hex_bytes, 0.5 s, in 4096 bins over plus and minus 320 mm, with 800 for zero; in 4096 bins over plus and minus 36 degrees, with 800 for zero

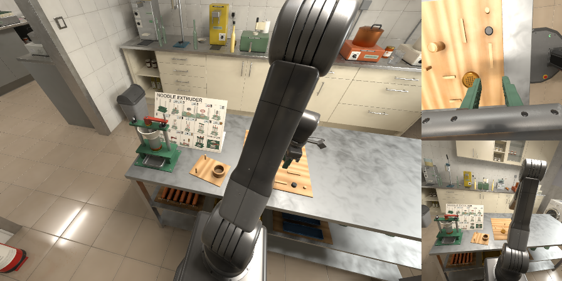R 323 593 460, -1 100 0, -25 0 -97, 35. Base. Head 13 45. Camera 762, 0 71 71, 100 0 0

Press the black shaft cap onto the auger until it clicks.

9F8809A0E7FD7FE81DADB800800800800800
